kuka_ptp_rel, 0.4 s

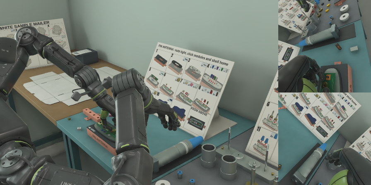R joints 109 72 -73 121 -90 88 -139, 410 -275 152, 0 1 -100, 98 18 0, 96, tips 15 -12 123, 21 106 124, 4 106 125, -13 107 122, -28 104 102. L joints 130 20 -120 111 105 -33 28, 412 -41 54, 0 2 -100, -53 85 2, 8, tips 17 -31 106, 18 -63 108, 6 -43 73, -10 -41 65, -22 -40 58. Torso joints 229. Base. Camera -93 -928 641, 53 75 -40, 80 -59 -6

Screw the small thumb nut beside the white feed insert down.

R: PTP_REL {A1 0.03, A2 -0.19, A3 -0.01, A4 -0.03, A5 -0.04, A6 0.08, A7 0.12}
L: PTP_REL {A1 7.62, A2 -9.75, A3 -1.85, A4 3.71, A5 -15.08, A6 -13.03, A7 53.11}
L: GRIP(7.9)
L: SET_ring({ring_x 0.0, ring_y 1.0, ring_z 1.4})
L: SET_little({little_x -0.1, little_y 0.1, little_z 1.0})
